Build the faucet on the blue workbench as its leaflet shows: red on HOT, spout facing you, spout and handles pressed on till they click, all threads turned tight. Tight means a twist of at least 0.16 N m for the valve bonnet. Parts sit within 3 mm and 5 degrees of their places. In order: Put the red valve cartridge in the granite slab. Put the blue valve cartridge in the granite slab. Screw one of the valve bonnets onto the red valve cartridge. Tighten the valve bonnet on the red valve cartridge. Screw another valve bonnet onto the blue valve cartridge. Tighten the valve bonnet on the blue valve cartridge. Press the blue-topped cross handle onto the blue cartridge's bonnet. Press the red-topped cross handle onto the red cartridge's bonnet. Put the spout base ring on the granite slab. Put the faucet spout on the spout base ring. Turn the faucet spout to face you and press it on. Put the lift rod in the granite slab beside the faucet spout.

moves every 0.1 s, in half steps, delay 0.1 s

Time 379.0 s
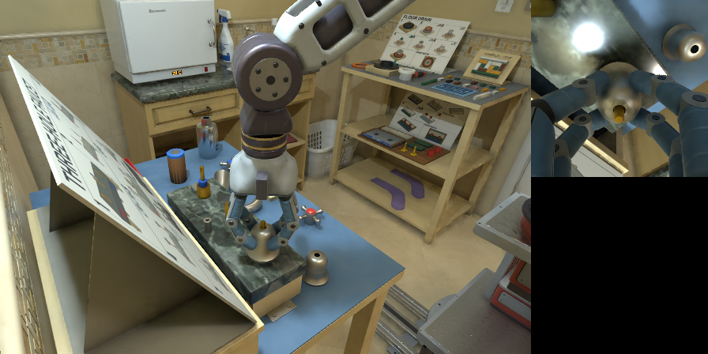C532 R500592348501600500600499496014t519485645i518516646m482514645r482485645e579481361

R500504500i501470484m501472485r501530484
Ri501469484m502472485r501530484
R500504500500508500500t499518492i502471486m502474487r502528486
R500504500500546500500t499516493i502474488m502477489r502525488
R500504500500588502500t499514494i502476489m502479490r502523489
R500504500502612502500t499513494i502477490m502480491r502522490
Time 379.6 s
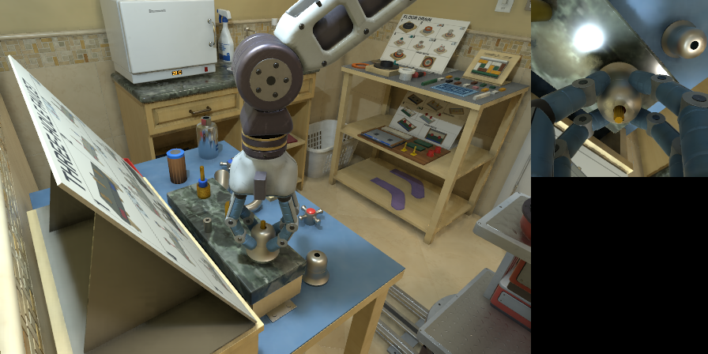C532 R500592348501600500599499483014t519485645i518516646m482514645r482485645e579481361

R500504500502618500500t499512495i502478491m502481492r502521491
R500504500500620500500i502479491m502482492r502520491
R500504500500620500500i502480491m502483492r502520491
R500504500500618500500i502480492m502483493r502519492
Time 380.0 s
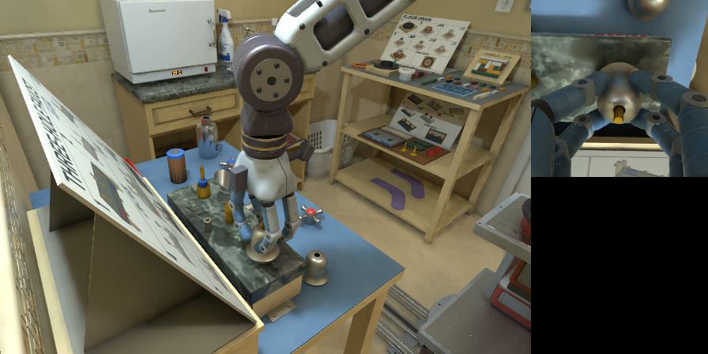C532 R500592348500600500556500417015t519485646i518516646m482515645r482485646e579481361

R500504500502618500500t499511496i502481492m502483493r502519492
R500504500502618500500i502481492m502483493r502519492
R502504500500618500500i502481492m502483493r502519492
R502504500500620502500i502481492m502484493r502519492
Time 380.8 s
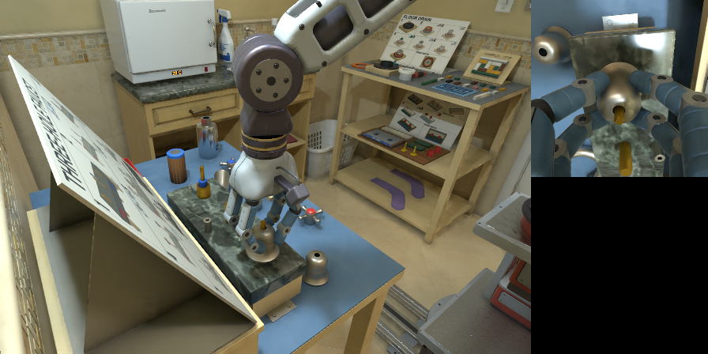C532 R500592348500600500412500453015t519484646i518516646m482515645r482484646e579481361

R502504500500620500500i502482492m502484493r502519491
R500502498502620500500i502482493m502484494r502519492
R500502498502618500500i502482492m502484493r502519492
R500502498502618500500i502482493m502483494r502519492
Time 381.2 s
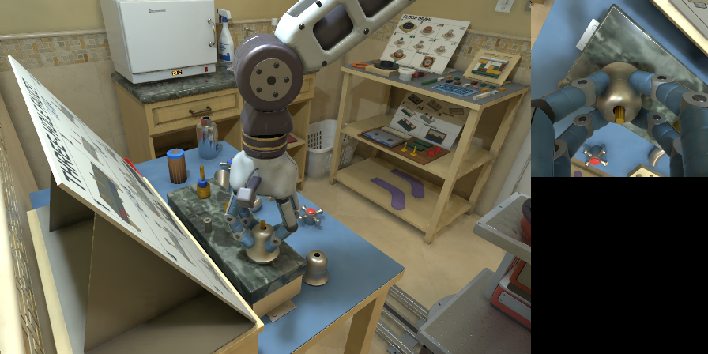C532 R500592348500600500406500534015t519485646i518516646m482515646r482484646e579481361

R500502498502618502500t499511495i502482493m502483493r502519492
R500502498502618502500i502482493m502483493r502519492
R500502498500618500500i502481493m502483493r502519492
R500502498500618500500i502481493m502483493r502519492
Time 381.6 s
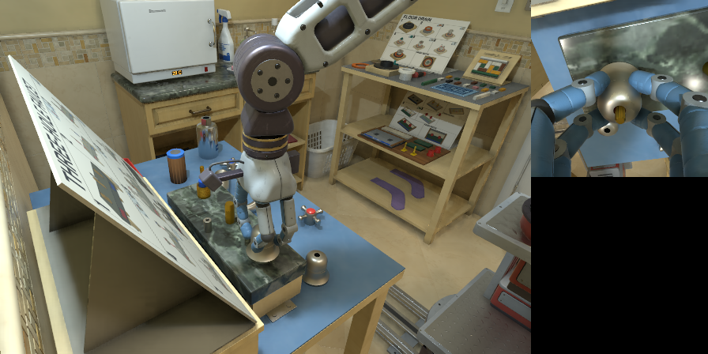C532 R500593348500600500462500592015t519485646i518516646m482515646r482485646e580481361

R500502498500618500500i502481492m502483493r502519492
R500502498502618500500i502481492m502483493r502519492
R500502500502620500500i502481492m502483493r502518492
R500502500502618500500i502481492m502483493r502518492
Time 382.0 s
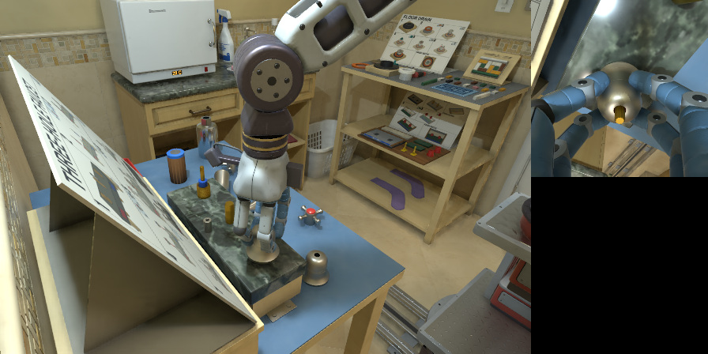C532 R500593348500600500543500590015t519485645i518516646m482515646r482485646e579481361

R500502500500610502500i502481492m502483493r502519492
R500502500500570500500i502481492m502483493r502519492
R500502500500528500500i502481492m502483493r502519492
Ri502481492m502483493r502519492
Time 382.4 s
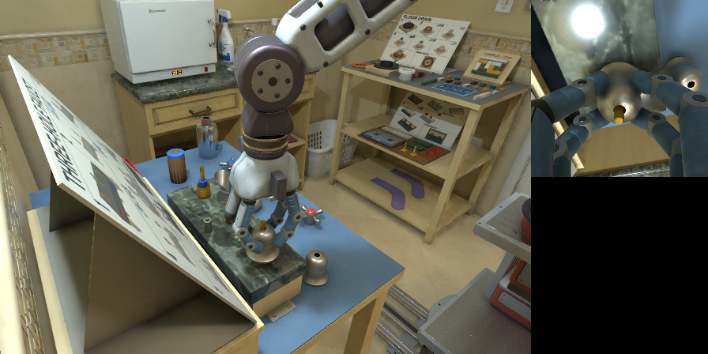C532 R500593348500600500592500540015t519485645i518516646m482515646r482485646e579481361

Ri503481492m503483493r502519492
Rt499508497i502486495m502487495r502514494
Rt500503499i501495498m501495498r501505498
R500502500500498500500t500499500i500501500m500501500r500499500
R500502500500496500500
Rt500499500
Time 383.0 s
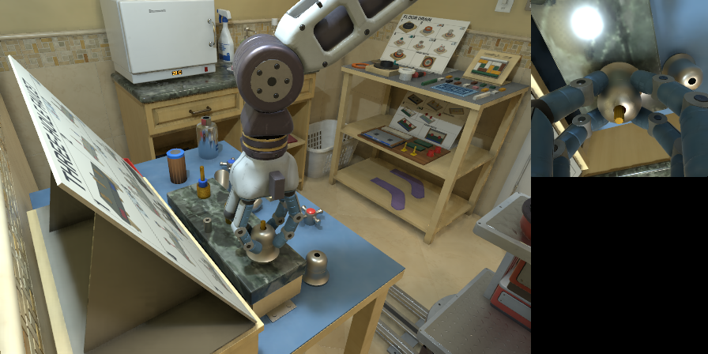C532 R500593348500600500592500538018t519483646i518518646m482517646r482483646e579481361

Ri500501500m500501500r500499500
R500502500500496500500t500497500i500502500m500503500r500498500
R500502500500494500500t499492500i500508500m500508500r500493500
R500502500500486500500t499490500i500509500m500510500r500491500
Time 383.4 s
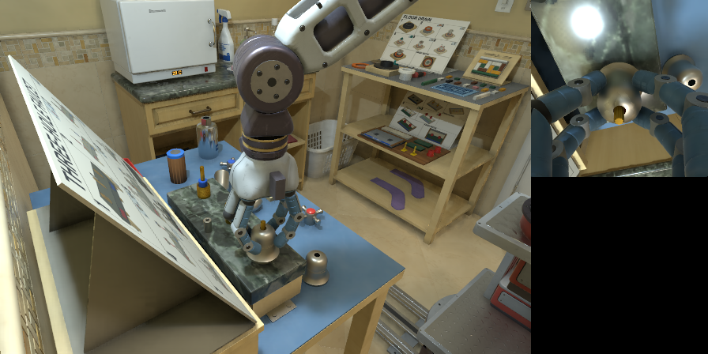C532 R500593348500600500591500540023t519481646i518520646m482519646r482481646e579481361

R500500500500450500500t499494500i500505500m500507500r500494500
R500500500500410500500t500499501m500502501
R500500500498388498500
R500500500498384498500
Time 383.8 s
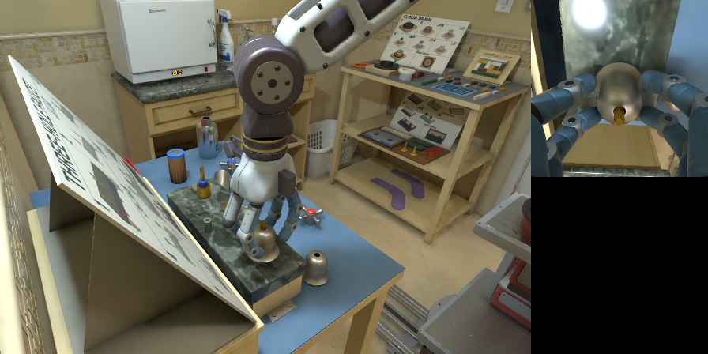C532 R500593348500600500566500575037t518474646i518526647m482527647r482474646e579481361

R500500500498384500500
R500498500498384500500
R500500500500382500500
R500500500500382500500
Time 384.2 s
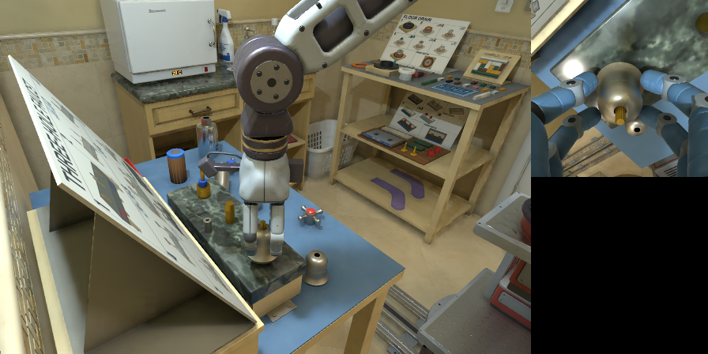C532 R500593348501600500489500599036t518474647i518526647m482526647r482474646e579481361

R500500500498384500500
R498500500498384498500
R500500500500384498500
R500500500500382500500
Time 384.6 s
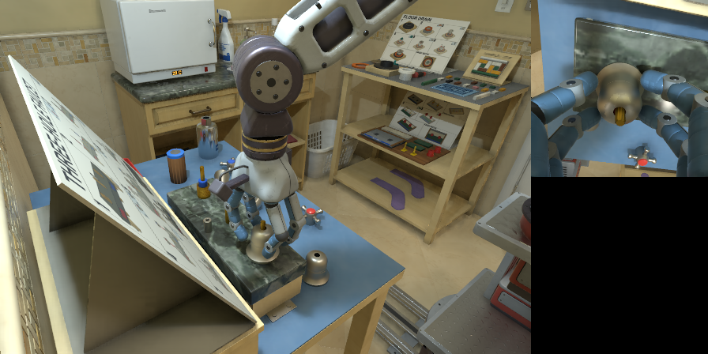C532 R500593348501600500419500558036t518474647i518526647m482526647r482474646e579481361

R500500500498382500500
R500500500498384498500
R500500500500384498500
R500500500500384500500
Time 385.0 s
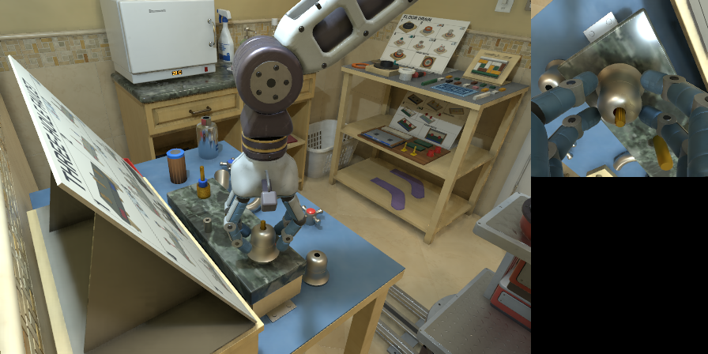C532 R500593348501600500402501479036t518474647i518526647m482526647r482474646e579481361

R500500500498382500500
R500500500498382500500
R500500500498384498500
R500500500500384498500
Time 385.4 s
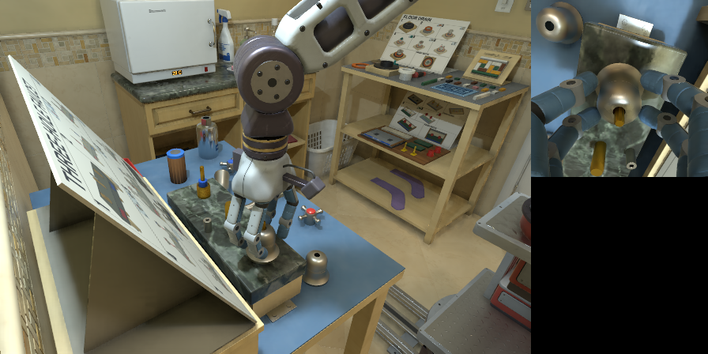C532 R500593348500600500450500413036t518474647i518526647m482526647r482474646e579481361

R500500500500384500500
R500500500498382500500
R500500500498382500500
R500500500500384500500
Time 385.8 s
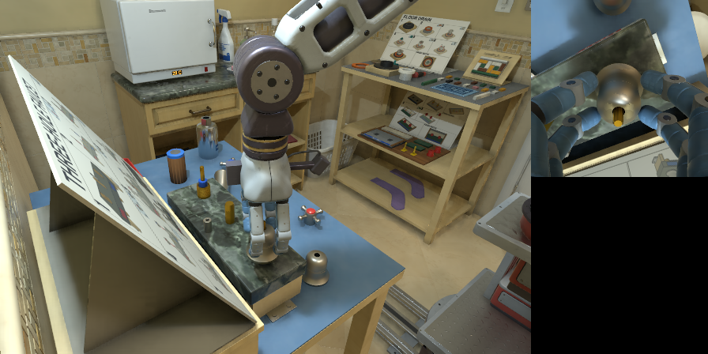C532 R500593348500600500531500405036t518474647i518526647m482526647r482474646e579481361

R500500500500384500500
R500500500500384498500
R500500500500382498500
R500500498498390500500
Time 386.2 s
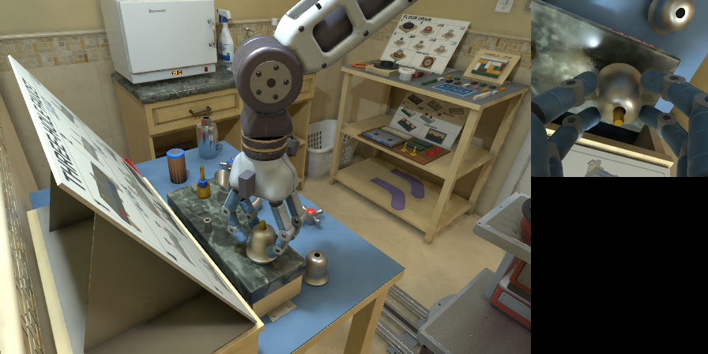C532 R500593348501600500591499459036t518474647i518526647m482526647r482474646e579481361

R500500500498430500500
R500500500500472500500
R500500500
hold
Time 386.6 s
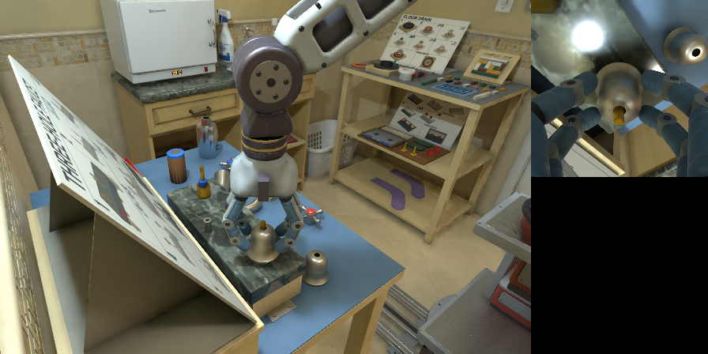C532 R500593347501600500600499500036t518474647i518526647m482526647r482474646e579481361

Rt500502500i500498500m500497500r500501501
R500500500500502500500t500506500i500495500m500494500r500504501
R500500500500504500500t500509500i500492500m500491500r500508500
Rt500505500i500490500m500494500r500510500
R500500500500502500500t500501500i500495500m500494500r500506500
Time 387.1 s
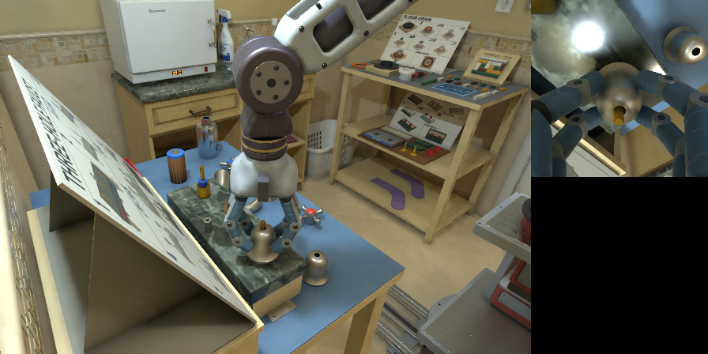C532 R500593347500600500600500498024t518481647i518520647m482519647r482479647e579481361

R500500500500504500500i500500499m500499500r500505500
R500500500500506500500t500506498i500495498m500494498r500504498
Rt500510497i500490496m500490496r500509496
R500500500500510500500
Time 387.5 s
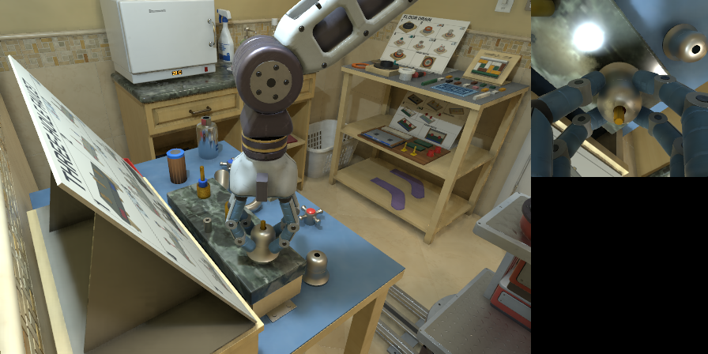C532 R500593347500600500600500495021t519482647i518518646m482517647r482483647e579481361

R500500500500548500500t500507498
R500500500500590500500
R500500500502612500500
R500498500502616500500i500490497m500490497r500509497
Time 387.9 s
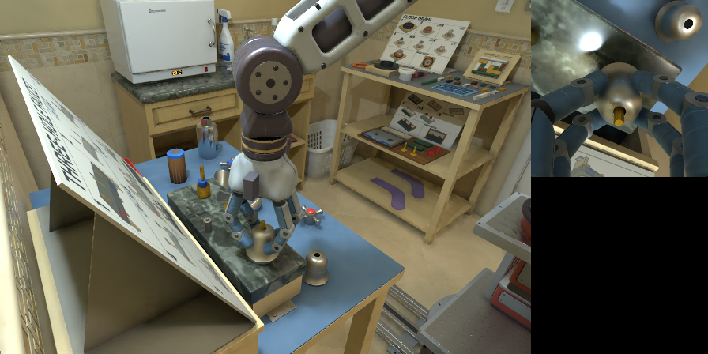C532 R500593348501600500589499454018t519483646i518517646m482516646r482483646e579481361

R500498500502618502500t499508497i500489496m500489496r500510496
R500498500500618502500i500488496m500488496r500512496
R502498500500616500500t499509497
R500498500500616500500
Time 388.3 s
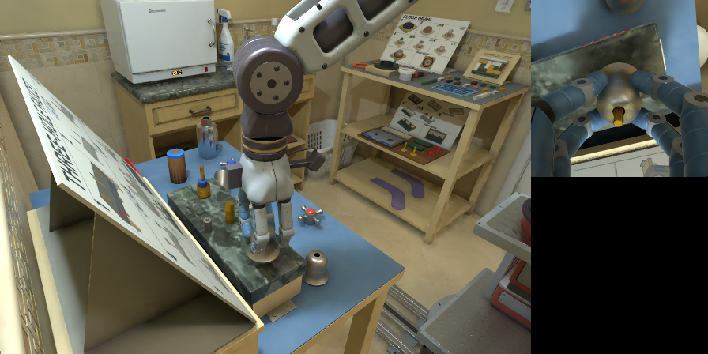C532 R500593348500600500526500403017t519483647i518517646m482515646r482483646e579481361

R500498500502618500500m500488495r500512495
R502498500502618500500
R502498500502616500500
R502498500500616502500
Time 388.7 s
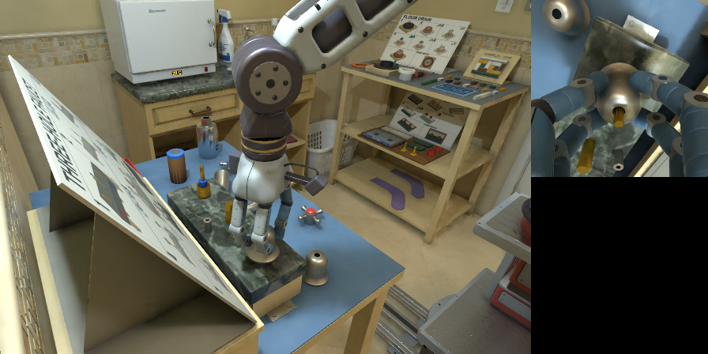C532 R500593348501600500446501416017t519483647i518517646m482515646r482484646e579481361

R500498498500618502500
R500498498500618500500
R500498498502618500500
R500498498502616500500
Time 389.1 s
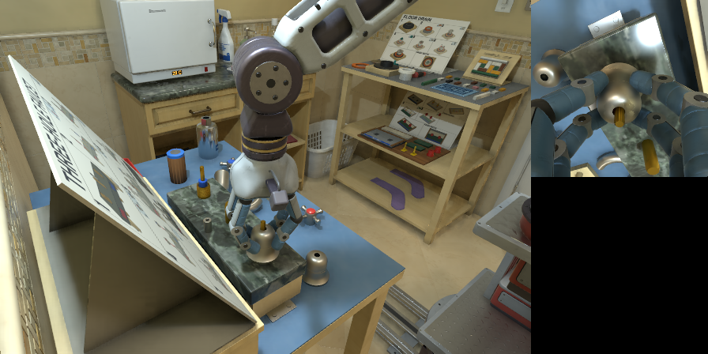C532 R500593348501600500401500483017t519483647i518516646m482515646r482484646e579481361

R500498498502616502500
R500498498500618502500
R500498498500618502500
R500498498500616500500
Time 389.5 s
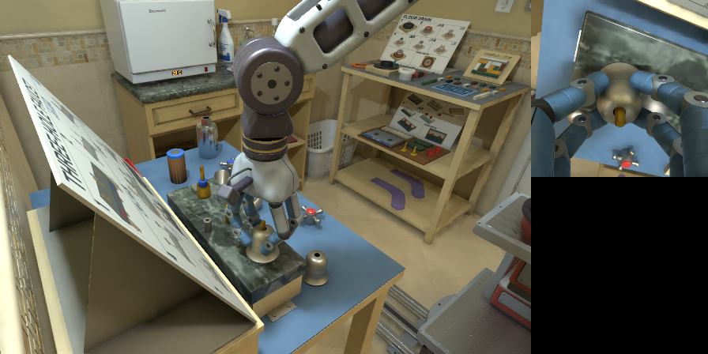C532 R500593348500600500422500562017t518484647i518517646m482516646r482484646e579481361

R500498498502616500500
R500498498502618500500
R500498498502618500500
R500498498500618500500
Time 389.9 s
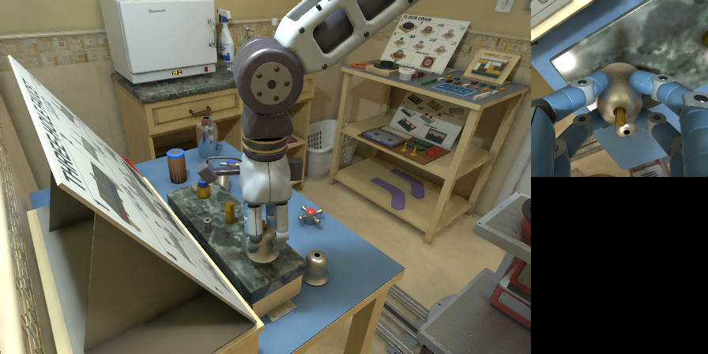C532 R500593348500600500493500600017t518484647i518517646m482516646r482484646e579481361

R500498498500616500500
R500496500502616502500
R500496500502618500500
R500498500500610500500
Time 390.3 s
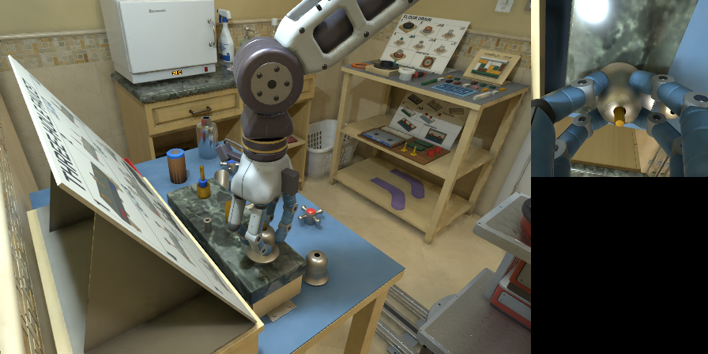C532 R500593348500600500569500572017t519484647i518517646m482516646r482484646e579481361

R500498500500570500500
R500496500500528500500
Rt500507497i500490497m500490497r500509497
Rt500506497i500493497m500492497r500507497
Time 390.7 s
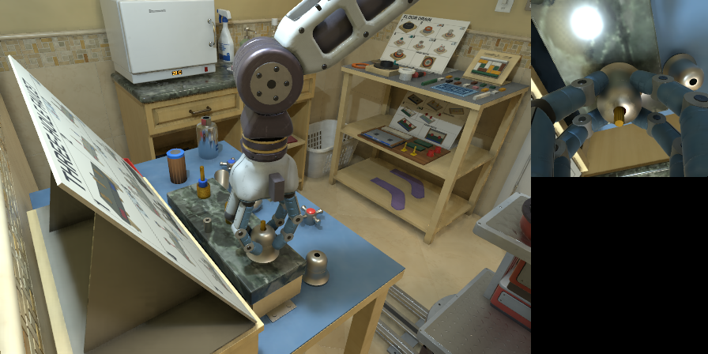C532 R500593348500600500593500538017t519484647i518517646m482516646r482484646e579481361

Ri500492497
hold
R500496500
R500494498
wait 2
R500494500t500503499i500496499m500496499r500504499
R500494500500498500500t500499500i500499500m500499500r500500501
R500494500500496500500i500501500m500501500r500499500
Rt500499500
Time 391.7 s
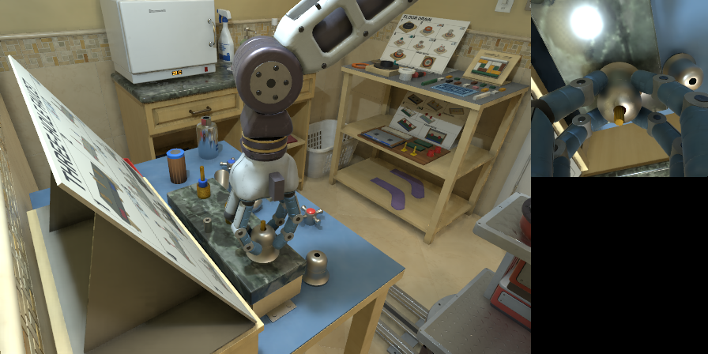C532 R500593348501600500592499538019t519483646i518518647m482516647r482483647e579481361

R500498500500496500500t500499500i500500499m500501499r500499499
R500500500500488500500t500499500i500500499
R500502500500450500500t500495500i500504500m500505500r500495500
R502502500500410500500t499492500i500508500m500510500r500493500
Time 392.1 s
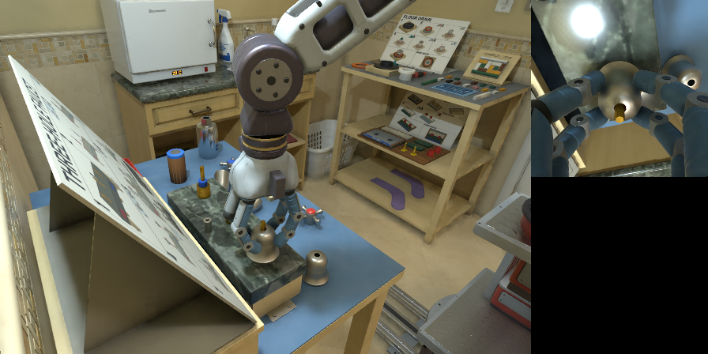C532 R500592347500600500590500543023t519481646i518520646m482518646r482481646e579481361

R502502500500388500500t499494500i500508500m500510500
R500500500500384498500i500503500m500504500
R500500500498382498500
R500500500498382498500
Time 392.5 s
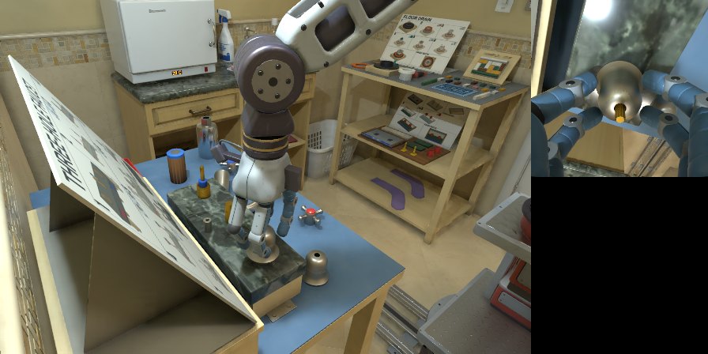C532 R500593347500600501540499592038t518474647i518527646m482527646r482475646e579481361

R500500500498384500500i500499500m500499500
R500500500498384500500
R500500500498384500500
R500500500500382500500
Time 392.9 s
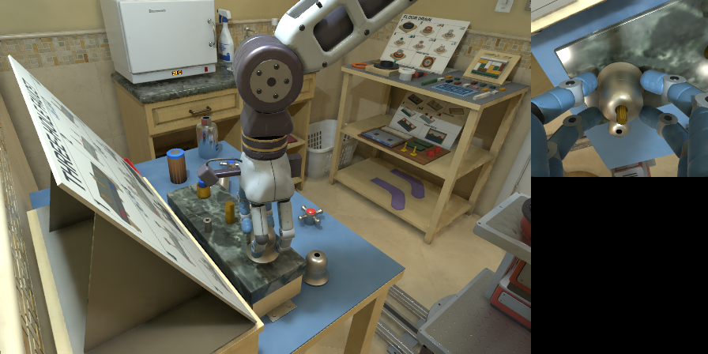C532 R500593347500600500459500591037t518474647i518526646m482526646r482474646e579481361

R500500500500382500500
R500500500500384498500
R500500500498384498500
R500500500498382498500
